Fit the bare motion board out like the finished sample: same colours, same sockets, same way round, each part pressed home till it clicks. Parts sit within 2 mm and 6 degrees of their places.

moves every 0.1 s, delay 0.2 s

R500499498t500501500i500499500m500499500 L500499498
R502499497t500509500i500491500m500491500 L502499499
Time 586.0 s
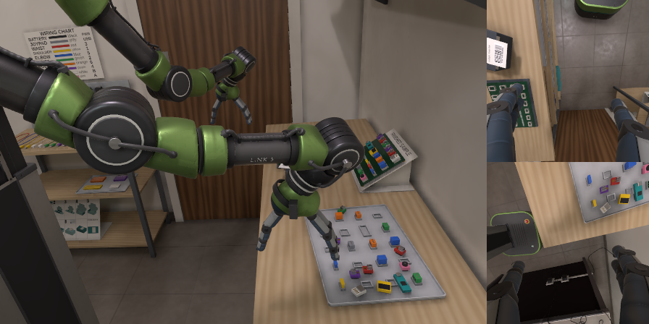C526 R516615384500600500598500479126t500425646i512574647m488574647e453535359 L476608565500600500402500521126t500575645i512426647m488426647e441550493

R506499497t500512500i500488500m500488500 L504499500500501500500
R519501494501502500500t500511500i500489500m500489500 L512499503501504499500
R535503491502503499500t500510499i500490499m500490499 L521499507502507497500
R554505485503505499500t500511500i500489500m500489500 L534499510503511495500
R569505480504506499500t500511500i500489500m500489500 L544498513504515494500
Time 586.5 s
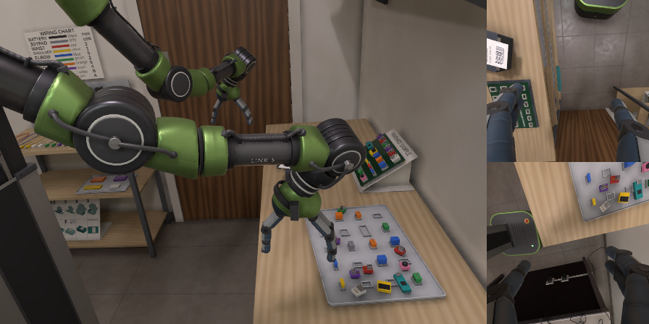C526 R517615382500600500598500478109t500436646i512562647m488562647e453535358 L477608565500600500403500523126t500575645i512426647m488426647e441551492

R578506474504508499500t500512500i500488500m500488500 L551498513504517494500
R581507468504508498500t500511500i500489500m500489500 L553497512504518493500
R580507463504508497500t500511500i500489500m500489500 L554497510504518493500
R577506459503507497500t500511500i500488500m500488500 L553497508504518493500
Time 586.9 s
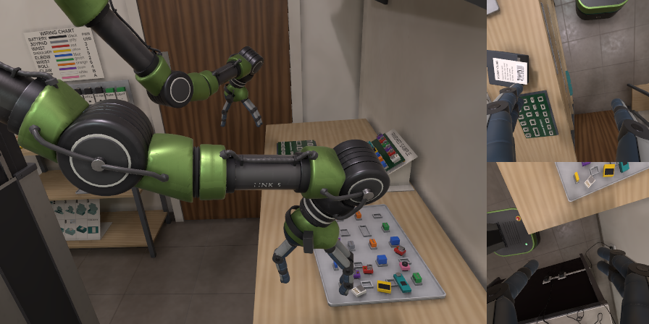C526 R522618361504600501596497472085t500448646i512550647m488550647e453538346 L488608554506600495408507538126t500575645i512426647m488426647e442553486

R574506454503507497500t500512500i500488500m500488500 L553496506504519493500
R571505451503508497500t500512500i500488500m500488500 L553496504503519493500
R569506446502508497500t500512500i500488500m500488500 L554495501503519493500
R566506443502508497500t500504499i500496499m500496499 L554494499503519494500
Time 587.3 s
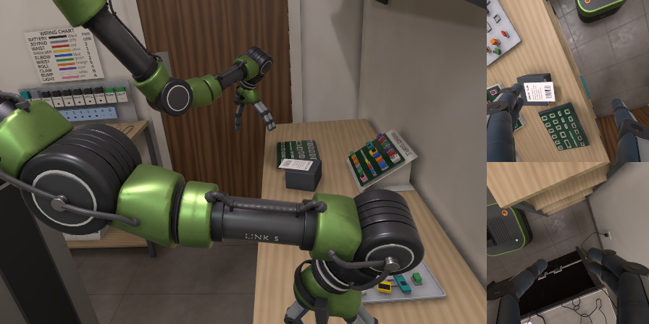C526 R522620330509600500593492463058t500462646i512537647m488537647e450541332 L500607539512599488419516556126t500575645i512426647m488426647e442557479

R562505439501507497500t500515496i500488497m500488497 L553494496504519494500
R558505436501507497500t500504499i500497499m500497499 L552493494504519494500
R554505432501507497500t500514496i500489498m500489498 L552493491503520494500
R551505430501508497500t500497501i500502501m500502501 L551492490503520494500
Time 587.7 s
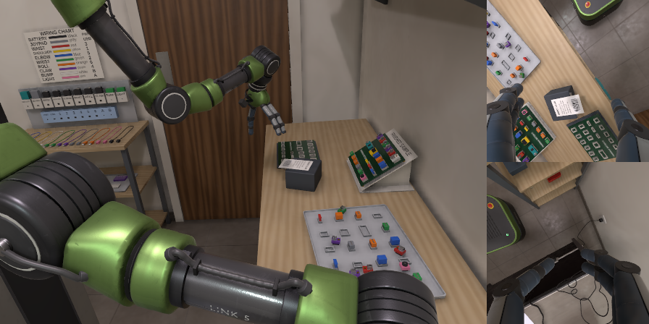C526 R516622300512599498588488455037t500472645i512527646m488527646e445544320 L509606522514597481435524573126t500575645i512426647m488426647e441559472

R546504428501508497500t500507498i500495499m500495499 L550492488503520494500
R542505426500507497500t500494503i500504502m500504502 L549492486503520494500
R537504423500507497500 L548492484503520494500
R533504421499507497500 L547491482503520494500
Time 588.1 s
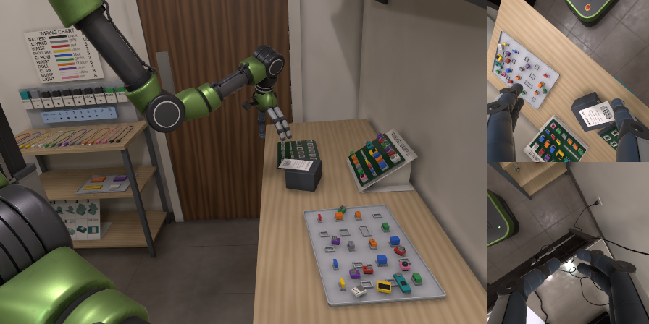C526 R503624273515599495583485447025t500479643i512521645m488521645e436546309 L514603505515595473456531585126t500575645i512426647m488426647e439562465

R527504420499508497500 L545491481503520494500
R523503419499507498500 L544490479503520495500
R518503418499507498500t500499500 L542490477503520495500
R514503417498507498500 L541490475503520495500
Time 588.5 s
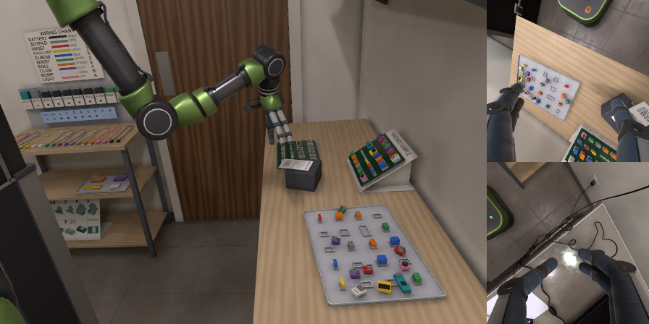C526 R485626250515598490578482440031t500476646i512524647m488524647e426549301 L517601487513593466480536591126t500575645i512426647m488426647e435564459

R509503417498508498500 L540490474503521495500
R504503417498508499500 L539489472503521495500
R498502417498507499500 L536489471503521495500
R494502418498507499500 L534489469503521495500
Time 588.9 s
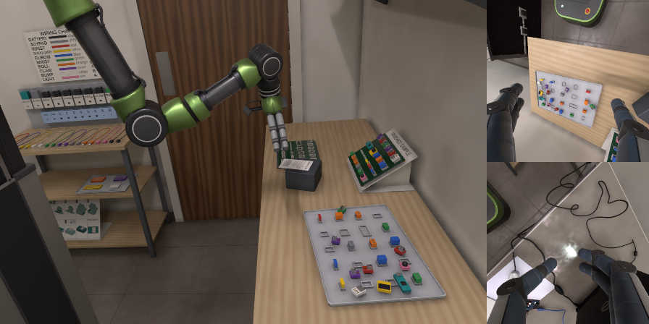C526 R462628232514598487573481434032t500475646i512524647m488524647e416552295 L516597470509591460505540592126t500575645i512426647m488426647e431566454

R488502419498507500500 L533488468503521495500
R485502420498508500500 L531488467504521495500
R480501421498508500500 L530487466504520495500
R475502422498508500500 L527488465504520495500
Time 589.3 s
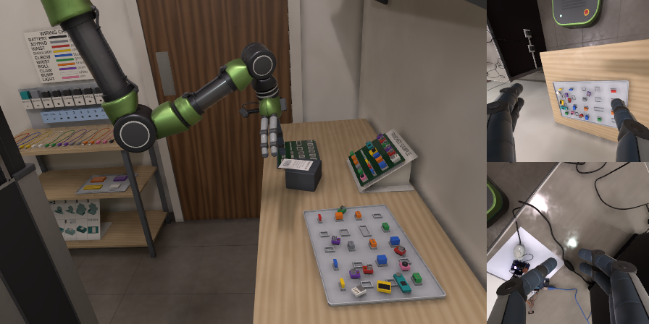C526 R435629220512598485567481428032t500475646i512524647m488524647e404554293 L512593453503590456530541586126t500575645i512426647m488426647e425568450

R471501424498507501500 L526487465503521496500
R466501427497507501500 L524487464503521496500
R462500430497508501500 L522487463504521496500
R459500432498508502500 L520487463504521495500
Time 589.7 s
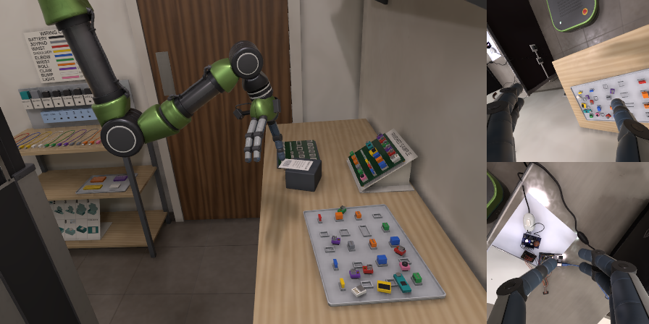C526 R407630214509598483560481422032t500475646i512524647m488524647e394556293 L506589438498589454553540575126t500575645i512426647m488426647e419569448

R459500439498507502500 L516487465504519495500
R462500448498506502500 L513488469503517496500
R470500464498505501500 L509491477502512497500
R480499478 L505495486501508498500
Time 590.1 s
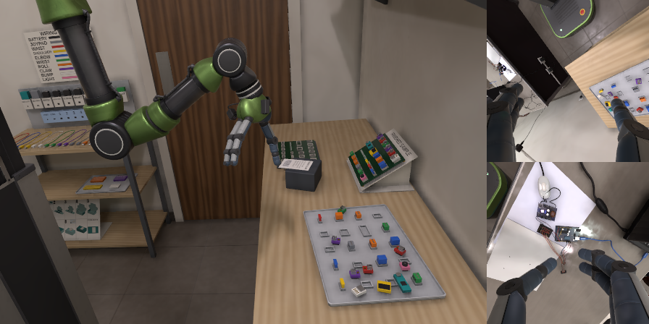C526 R380630215505599484554484417032t500475646i512524647m488524647e384558295 L498584426492588453573537558126t500575645i512426647m488426647e413569447

R489500490 L502498494
hold
hold
hold
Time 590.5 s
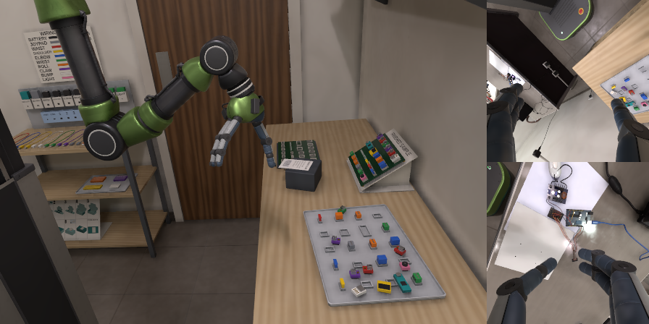C526 R367630218503599484550484415032t500475646i512524647m488524647e380559297 L493582420490588453580535549126t500575645i512426647m488426647e411569447

L498499499
hold
hold
hold
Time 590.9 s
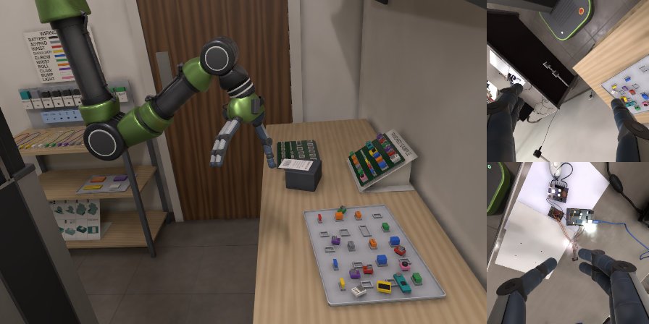C526 R367630218502599484550485415032t500475646i512524647m488524647e380559297 L493582420489588453580535549126t500575645i512426647m488426647e411569447

R498498500 L497499500
L496499500
R497498500
hold
hold
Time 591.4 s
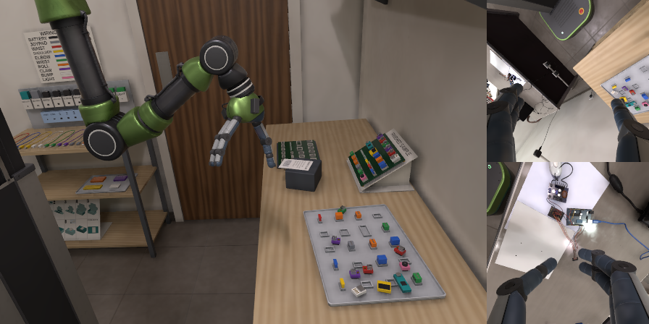C526 R367630218502599484550485415032t500475646i512524647m488524647e380559297 L493582420490588453580535549126t500575645i512426647m488426647e411569447

hold
B500501501
B502506507
B504516520
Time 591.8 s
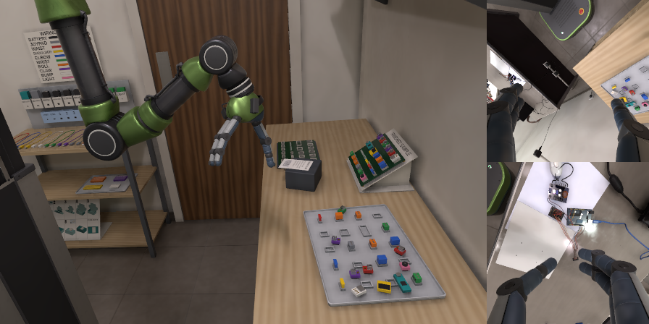C526 R367630218502599484550485415032t500475646i512524647m488524647e380560298 L493582421490588453580535549126t500575645i512426647m488426647e410569447

R498498502500500500500 B506529535
R496496504 B508541548
B510550559
B511557568
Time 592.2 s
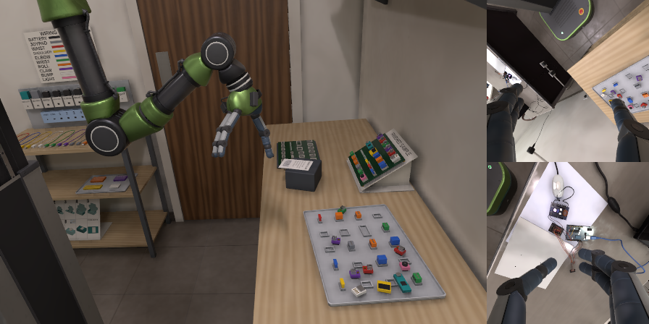C526 R383631225504599485556485419032t500475646i512524647m488524647e388560304 L494581435493588453576535554126t500575645i512426647m488426647e410569455

R498498501 B512561574
B512563576
B511563575
B511560571
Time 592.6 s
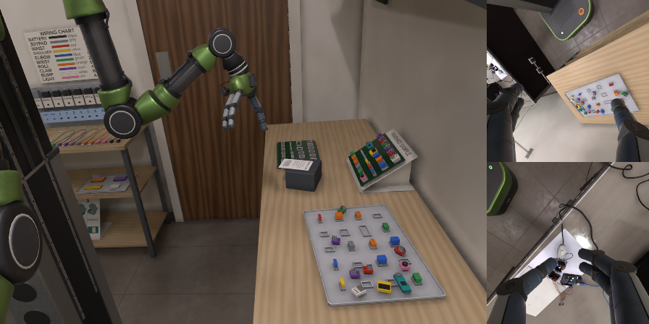C526 R427630255506599485571485432032t500475646i512524647m488524647e414560330 L494582484502588452564536568126t500575645i512426647m488426647e407569482

B510554565
B509546556
B507536544
B506524530
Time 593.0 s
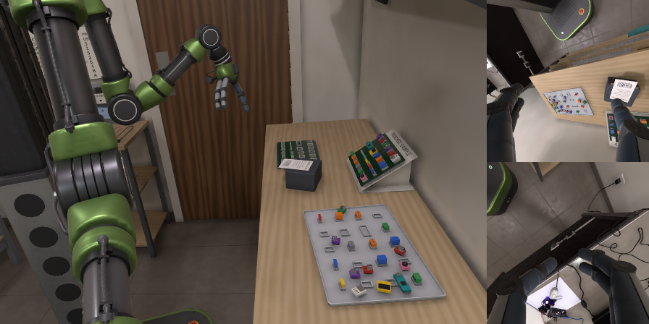C526 R463630291509599487584485447032t500475646i512524647m488524647e436559363 L482582528512588453549536580126t500575645i512426647m488426647e398569511

B503512515
B504505509
B511507515
B521515530
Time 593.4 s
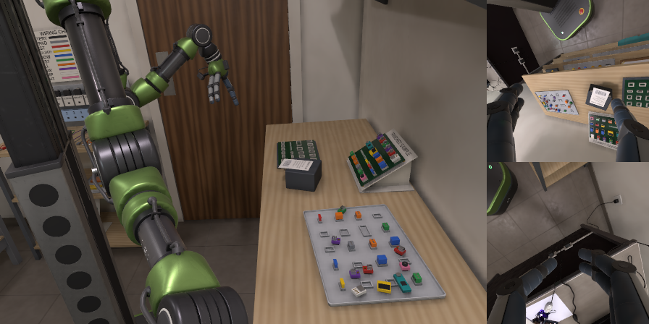C526 R474629307510599487587485454032t500475646i512524647m488524647e444559380 L476582545516587454543536583126t500575645i512426647m488426647e392569523

B531524544
B539531557
B546537566
B549540572
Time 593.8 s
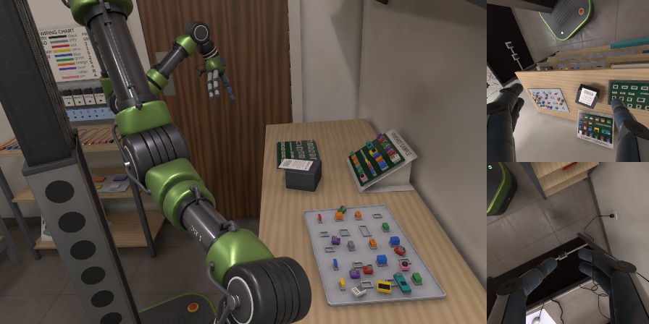C526 R496631323512599489591485462032t500475646i512524647m488524647e456560393 L474581560520588457534535587126t500575645i512426647m488426647e392569531

B551541575
B550541576
B548539573
B543536566
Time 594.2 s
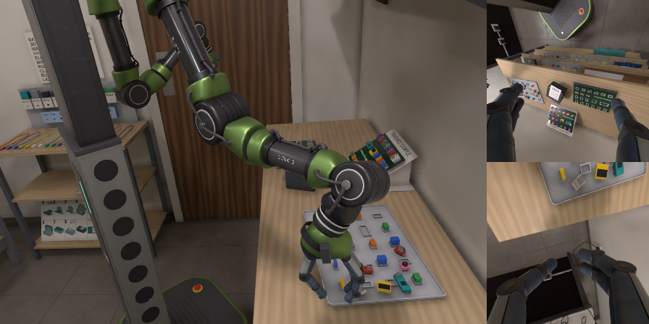C526 R536630375514599491597485483032t500475646i512524647m488524647e481560431 L465582602529588461515536592126t500575645i512426647m488426647e391569553

B538531557
B531524546
B522516532
B511508517
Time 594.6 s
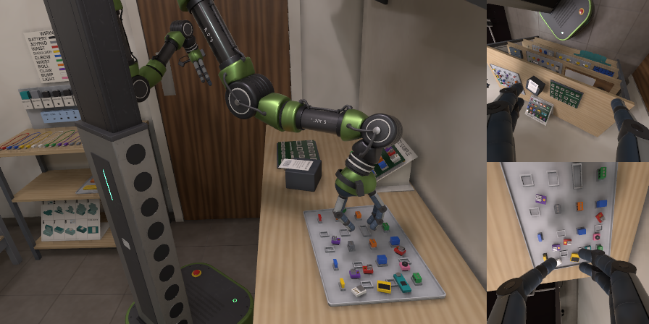C526 R561630423515599494599485501032t500475646i512524647m488524647e498560470 L449582634535588467498536593126t500575645i512426647m488426647e385569573

hold
hold
hold
hold
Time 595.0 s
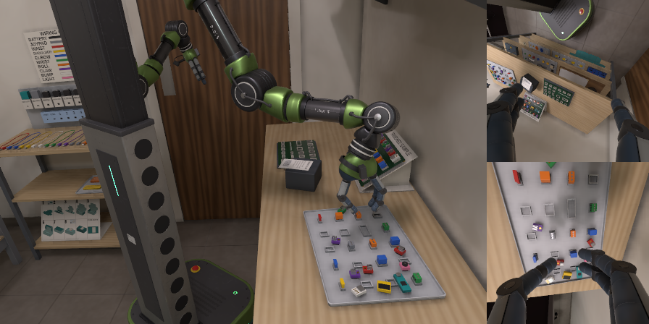C526 R565630435515599494599485505032t500475646i512524647m488524647e501560483 L444582640537588469494536593126t500575645i512426647m488426647e382569578

hold
hold
hold
hold
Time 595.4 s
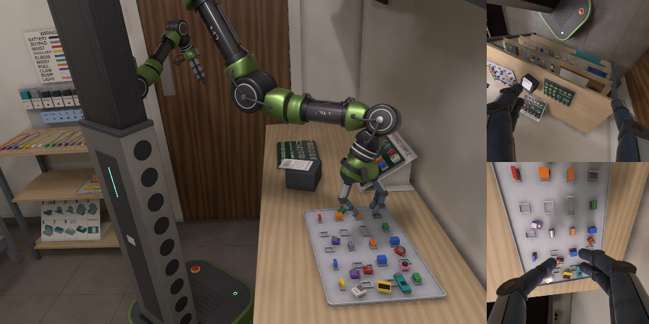C526 R566630434515599495599485505032t500475646i512524647m488524647e501560482 L444582639537588469494535593126t500575645i512426647m488426647e383569578

hold
R499499500498500496500t500502500i500499500m500499500
R500497503496501492500t500505499i500496499m500496499
R503493508495508488500t500501500i500499500m500499500
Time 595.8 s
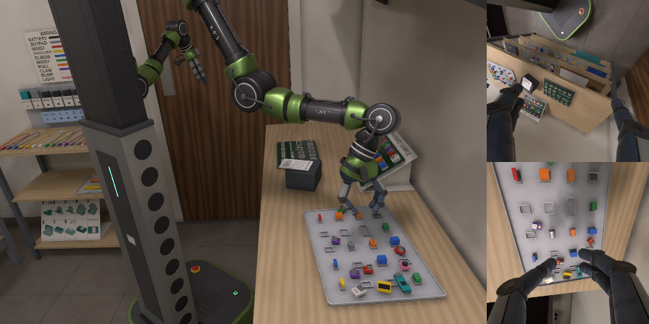C526 R566630434516599495599485505032t500475646i512524647m488524647e501560483 L444582639537588469494535593126t500575645i512426647m488426647e383569579

R507488511495516484500t500501500i500499500m500499500 L498500502
R513483516498529480500t500499500
R518479519501541478500
R522475521507552479500
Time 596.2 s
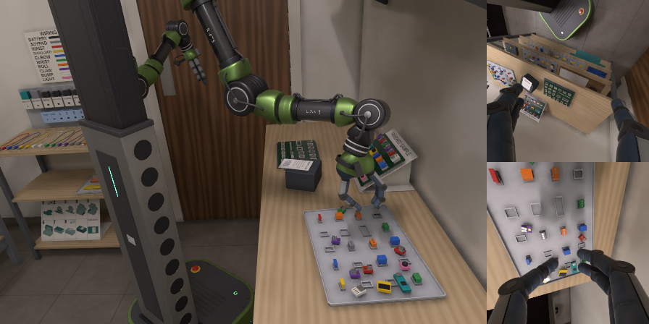C526 R568627437529595486595470495028t500477645i512522647m488522647e495563487 L444582640537588469494535593126t500575645i512426647m488426647e383569579

R524473522514558482500
R525472523520560489500
R526472523525559497500
R527472522527554505500
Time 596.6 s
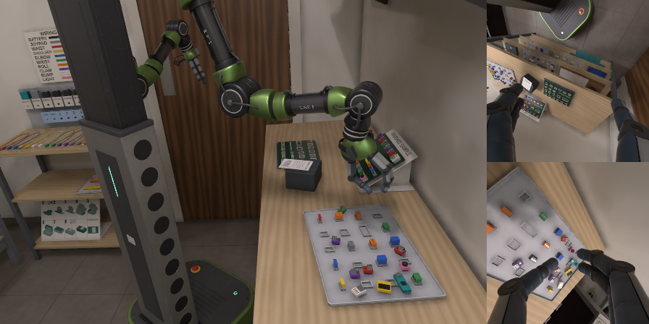C526 R576619444538588472565453440028t500477645i512522647m488522647e491565490 L444582640537588469494535593126t500575645i512426647m488426647e383569579

R526473520527547510500
R522477516523535513500
R516481512517524513500
R510487508511513512500
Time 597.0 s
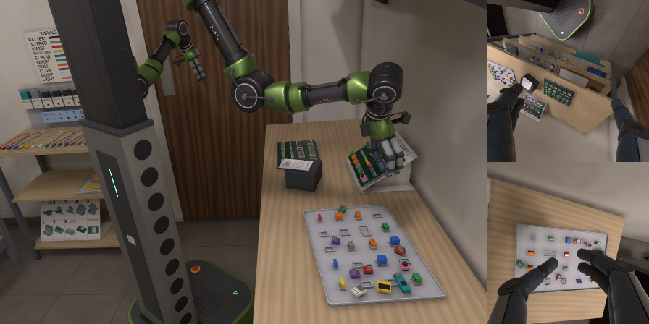C526 R586610451517597482515480403028t500477645i512522647m488522647e501560486 L445582640537588469494535593126t500575645i512426647m488426647e383569579

R505491505507505509500
R502495502504501506500
hold
R499499500
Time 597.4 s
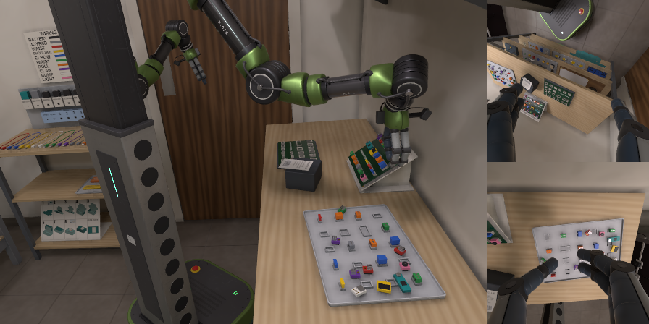C526 R589606454501600494501494400028t500477645i512522647m488522647e511554480 L445582640537588469494535593126t500575645i512426647m488426647e383569579

hold
hold
R498501500 L498501500
R498505500e500506500 L498506500e500506500
R498512500e500513500 L498513500e500513500
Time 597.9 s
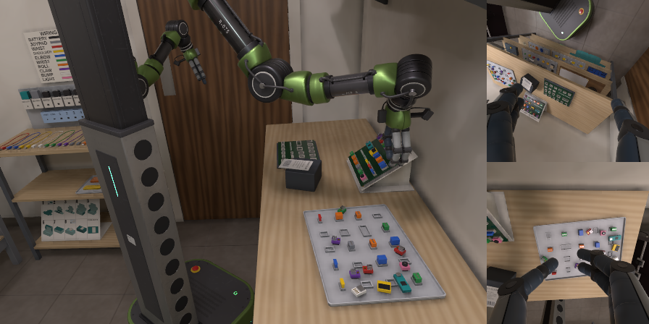C526 R589606455500600495501495400028t500477645i512522647m488522647e513553480 L444582640537588469494535593126t500575645i512426647m488426647e383569579

R499519500e500520499 L499520500e500521500
R499526500e500524499 L499526500e499524499
R499529500e500525499 L499530500e499526498
R499529499e500526500 L498530499e499526498
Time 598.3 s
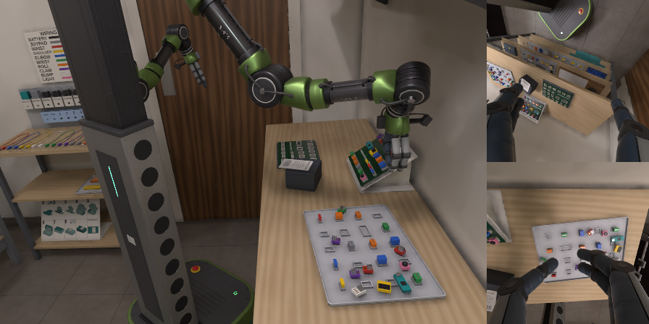C526 R589611455500600495501495400028t500477645i512522647m488522647e513556480 L444587640537588469494535593126t500575645i512426647m488426647e383573578

R498526499e500526500 L498528500e500526499
R498525499e500526500 L498525500e500526500
R498524500e500526500 L499525500e500526501
R499524500e500526500 L499525500e500526501
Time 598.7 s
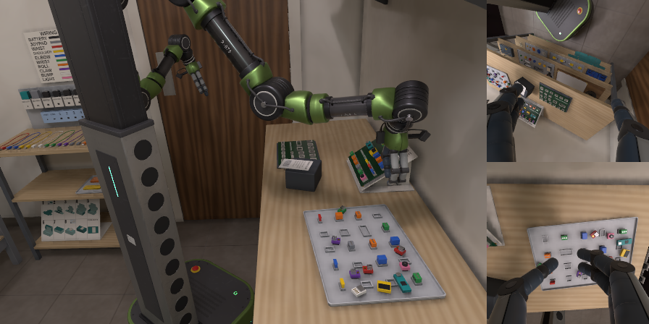C526 R589621454500600495501495400028t500477645i512522647m488522647e513565480 L444597640537588469494535593126t500575645i512426647m488426647e382582578

R499524500e500526500 L499525500e500526501
R499525500e500526500 L498526500e500526500
R499526500e500526500 L498526500e500526500
R498525500e500526500 L498526500e500526500
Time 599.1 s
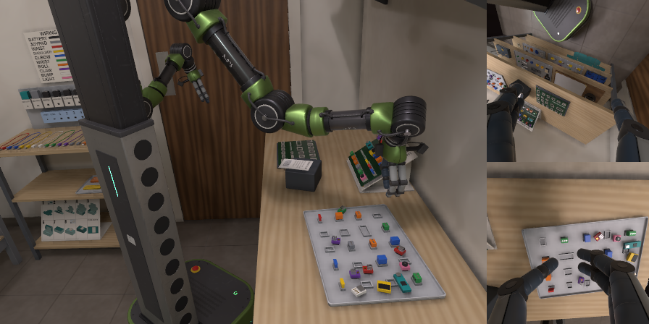C526 R589630455500600495501495400028t500477645i512522647m488522647e513574480 L444606640537588469494535593126t500575645i512426647m488426647e382591578

R498524500e500526500 L499524500e501526501
R498523500e500526500 L499524500e501526501
R499520500e500526500 L499521500e502526502
R499515500e501522499 L499516500e502522503
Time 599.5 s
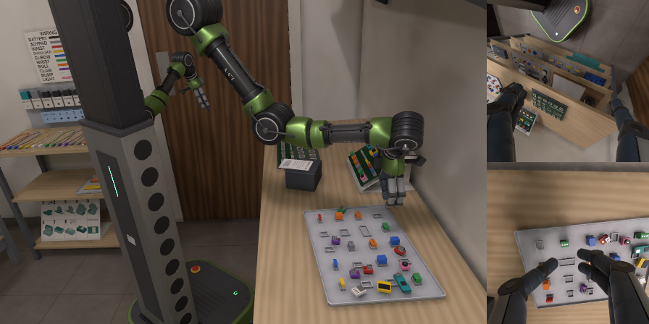C526 R589640455500600495501495400028t500477645i512522647m488522647e513583480 L444615640537588469494535593126t500575645i512426647m488426647e382600578

hold
hold
L498500499
hold
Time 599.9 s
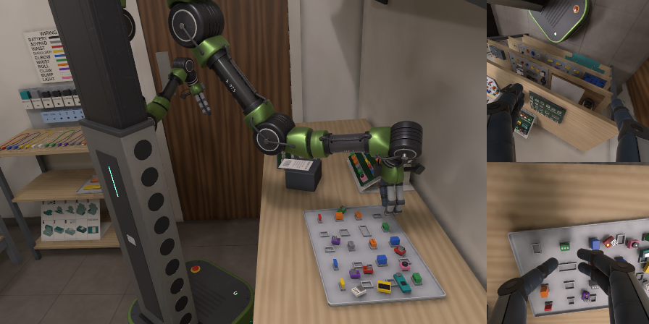C526 R589645455500600495501495400028t500477645i512522647m488522647e513591480 L445620640537588469494535593126t500575645i512426647m488426647e383608579

hold
hold
R499503501
R499506501
R499508502500500499500
